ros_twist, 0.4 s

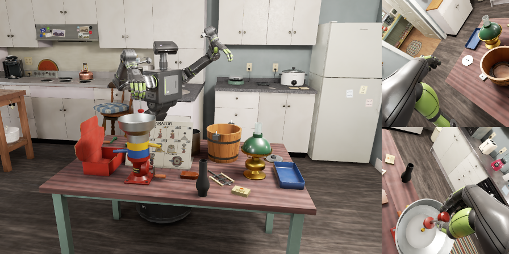R 463 -653 470, 0 1 -100, 92 -40 -1, 16, tips 14 32 124, 21 62 125, 4 63 125, -13 57 122, -27 59 110. L 483 79 610, 0 0 -100, -100 0 0, 96, tips 15 29 113, 21 -122 114, 4 -122 115, -13 -123 111, -29 -119 91. Base. Camera 1537 -1629 748, -58 76 -30, 79 61 1

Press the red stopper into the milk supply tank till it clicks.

right_twist: {linear: {x: -0.006, y: -0.052, z: -0.159}, angular: {x: 0.00, y: 0.00, z: 0.00}}
right_gripper: {position: 0.001}
right_thumb: {thumb_x: 0.000, thumb_y: 0.000, thumb_z: 0.000}
right_index: {index_x: 0.000, index_y: 0.000, index_z: 0.000}
right_middle: {middle_x: 0.000, middle_y: 0.000, middle_z: 0.000}
right_ring: {ring_x: 0.000, ring_y: 0.000, ring_z: 0.000}
right_little: {little_x: 0.000, little_y: 0.000, little_z: 0.000}
left_twist: {linear: {x: 0.000, y: 0.000, z: 0.000}, angular: {x: 0.00, y: 0.00, z: 0.00}}
left_gripper: {position: 0.096}
left_thumb: {thumb_x: 0.000, thumb_y: 0.000, thumb_z: 0.000}
left_index: {index_x: 0.000, index_y: 0.000, index_z: 0.000}
left_middle: {middle_x: 0.000, middle_y: 0.000, middle_z: 0.000}
left_ring: {ring_x: 0.000, ring_y: 0.000, ring_z: 0.000}
left_little: {little_x: 0.000, little_y: 0.000, little_z: 0.000}
cmd_vel: {linear: {x: 0.000, y: 0.000}, angular: {z: 0.000}}
